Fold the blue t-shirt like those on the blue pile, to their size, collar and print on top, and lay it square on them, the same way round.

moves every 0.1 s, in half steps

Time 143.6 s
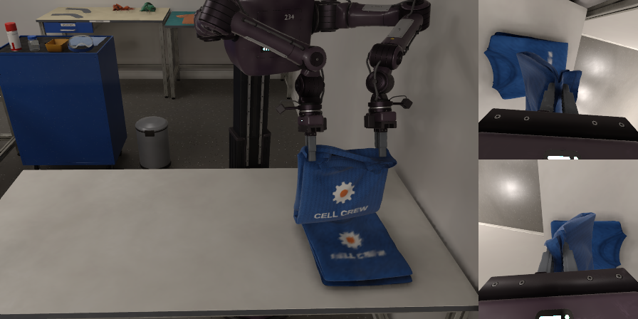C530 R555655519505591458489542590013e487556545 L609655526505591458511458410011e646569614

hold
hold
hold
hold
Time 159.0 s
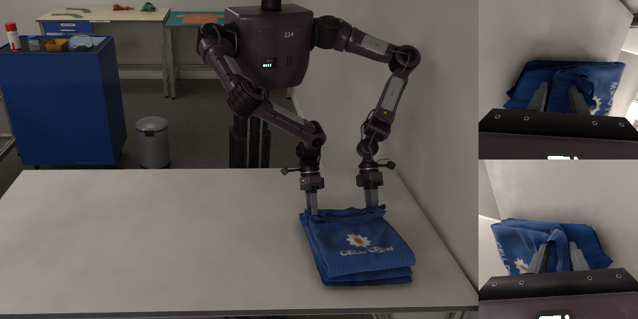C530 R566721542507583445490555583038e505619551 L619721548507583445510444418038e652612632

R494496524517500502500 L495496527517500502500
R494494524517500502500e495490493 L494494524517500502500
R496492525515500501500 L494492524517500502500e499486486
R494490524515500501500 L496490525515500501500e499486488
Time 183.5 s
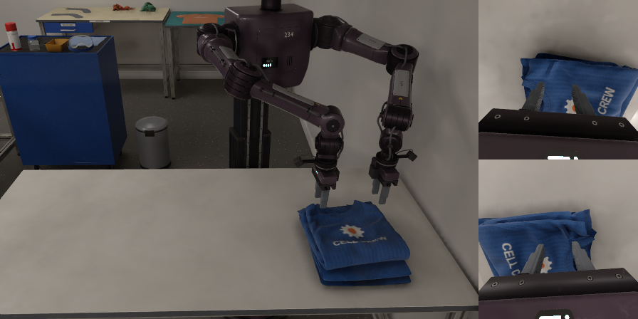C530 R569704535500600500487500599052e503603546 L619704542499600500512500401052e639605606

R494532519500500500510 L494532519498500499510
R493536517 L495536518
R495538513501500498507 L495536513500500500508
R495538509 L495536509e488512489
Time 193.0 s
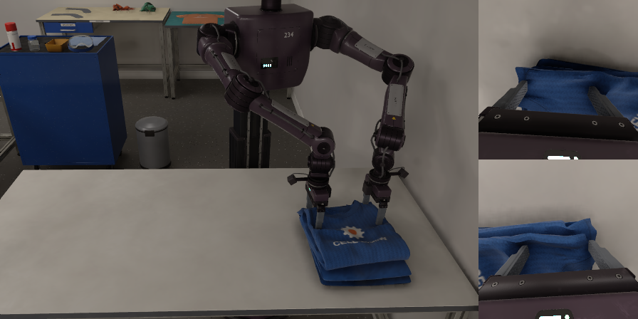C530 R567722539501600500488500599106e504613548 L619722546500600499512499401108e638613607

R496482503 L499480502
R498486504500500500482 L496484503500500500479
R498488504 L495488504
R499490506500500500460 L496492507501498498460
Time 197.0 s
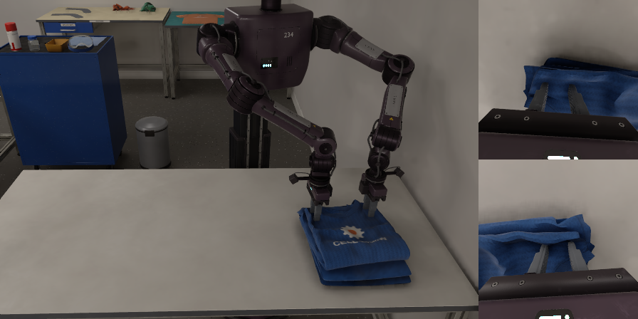C530 R568725544500600500488500599035e506615550 L617725551500600500513500401035e639614609

R492500514 L498500512
R494500515 L495500513
R494500515e506498501 L494498515
R492500514 L497498514
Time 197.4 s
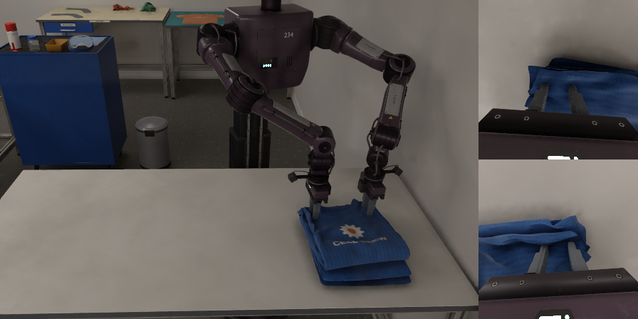C530 R568725547500600500488500599035e505615550 L616725553500600500513500401035e640614611

R492500514 L497500514
R492500514 L497500514
R492500514 L497498514
R494500515 L497498514
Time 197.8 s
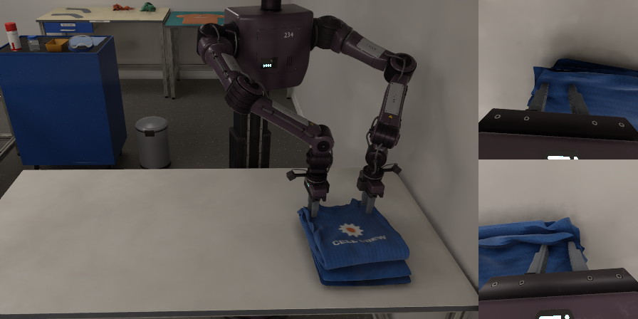C530 R567725549500600500488500599035e504615549 L616725556500600500513500401035e642614613

R495500513 L495500513
R494500511 L496500512
R494500511 L497498510
R495500509 L497498510
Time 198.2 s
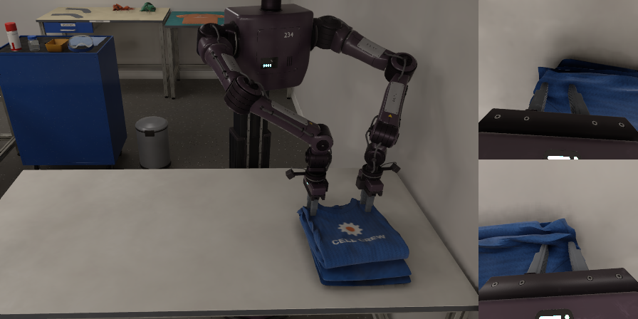C530 R567725551500600500488500599035e504615549 L616725558500600499513499401035e643614614

hold
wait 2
R497500505 L497500505
R495500509 L496500507
R494500511 L497500510
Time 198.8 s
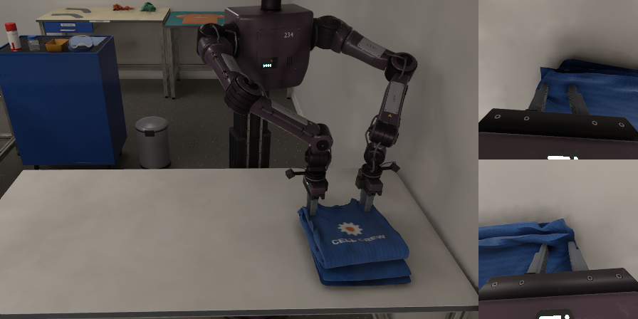C530 R566725552500600500488500599035e503615549 L616725559500600500513500401035e643614615

R495500513 L496498512
R495500513 L497498514
R495500513 L497500514
R495500513 L495500513
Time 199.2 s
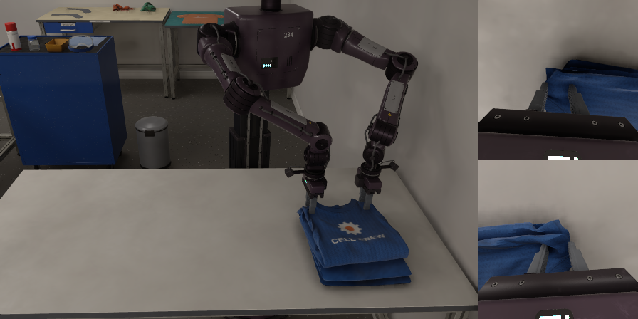C530 R566725554500600500487500599035e503616549 L615725561500600500512500401035e644614616

R494500515 L495498513
R495500513 L498498512
R496500512 L496500512
R496500512 L497500510
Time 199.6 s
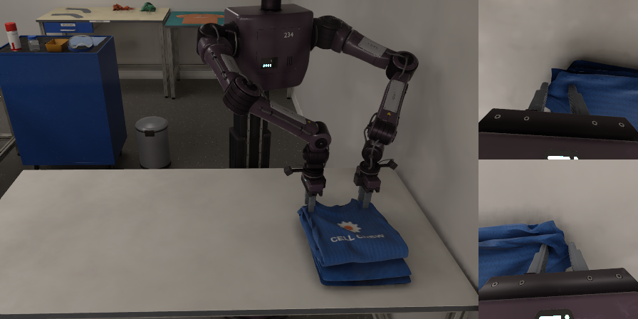C530 R565725557500600500487500599035e503616549 L615725563500600500513500401035e645614618

R495500509 L498498508
L497498505
hold
hold
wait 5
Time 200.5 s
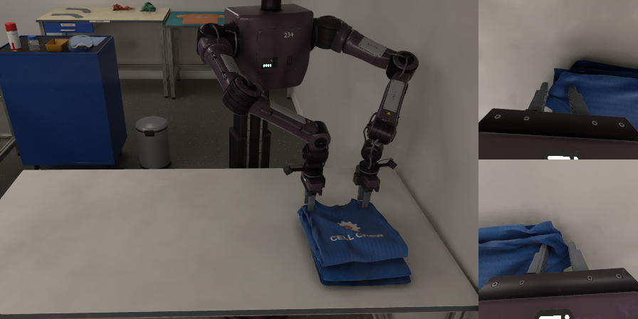C530 R565725558500600500487500599035e502616549 L615725564500600500513500401035e645614619

R496482503 L499480502e501486494
R496462503 L500462500
R496450498498504499500 L499450497498496499500
R497446494496510498506 L500446496497490501505
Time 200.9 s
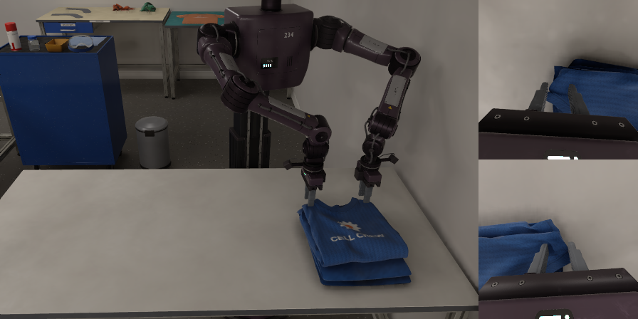C530 R565718558501600499489501599035e501613547 L615718564500600499514499401035e647610620

R493444480494516499500e491468488 L510442482496484500500
R490444463494522499510 L517444468494478499509
R489448449492526498500 L525448454491476500500
R485452440490528497500 L527452446490474501511
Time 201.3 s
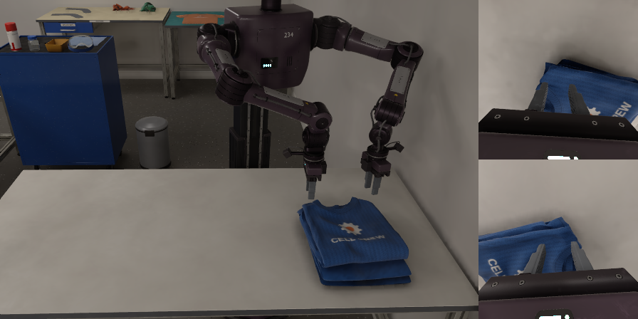C530 R563706550501600494505506600045e496606544 L619706557500600494529494404043e649606621

R487456441489528494500 L524454443488470501500
R490460442489530494504 L519458444487468502500
R494464444488530493500 L517462448486470504500
R495468447488530493500 L516468450486472501503
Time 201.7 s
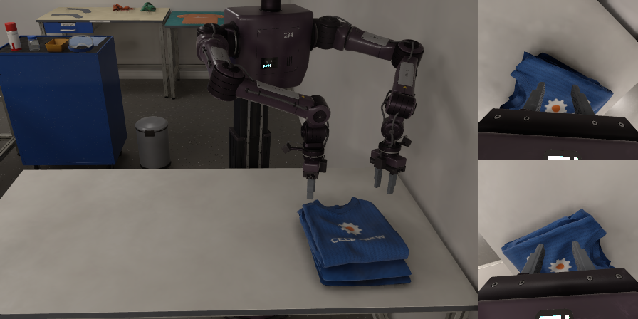C530 R562697536503599485528513595049e491602542 L624697544501599485550487415046e649604620

R494474451489526494500e496484498 L513474455487474502500e492496482
R494482456491522495500 L510480460490478501500e492492482
R497488464493518496500 L507486465492482502500
R496490473495512497500 L504490475493488501500
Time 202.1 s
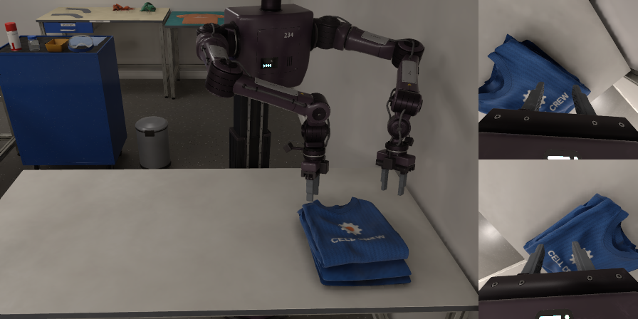C530 R561693526503597478545518588049e490599542 L627693535502597477565481426049e648603618

R498492487496506498500 L502494488496494500500
hold
hold
L496498503
